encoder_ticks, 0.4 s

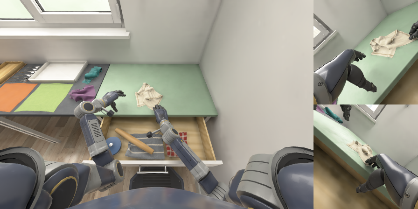R joints -46 -7 10 95 -41 -28 47, 470 3 786, 48 15 -86, 83 24 51, 88, tips 15 -2 125, 21 101 126, 4 100 125, -12 97 122, -27 97 106. L joints -5 11 31 102 37 -73 -48, 518 243 871, 31 -14 -94, -87 36 -34, 96, tips 15 11 123, 21 -105 124, 4 -106 125, -13 -106 122, -28 -104 103. Torso joints 575. Base. Head 0 54. Camera 105 1 1426, 58 0 -81, 0 -100 0
1526,1965,2156,3126,1582,1732,2587,88,15,-2,125,21,101,126,4,100,125,-12,97,122,-27,97,106,1989,2173,2405,3212,2466,1219,1497,96,15,11,123,21,-105,124,4,-106,125,-13,-106,122,-28,-104,103,575,0,0,2048,2048,2666

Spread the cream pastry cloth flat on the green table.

1537,1926,2165,3139,1571,1782,2599,87,15,-1,125,21,99,126,4,99,125,-12,96,122,-28,97,106,1989,2174,2405,3212,2466,1219,1497,96,16,11,123,21,-104,125,4,-106,125,-13,-106,122,-28,-104,103,575,0,0,2048,2048,2666
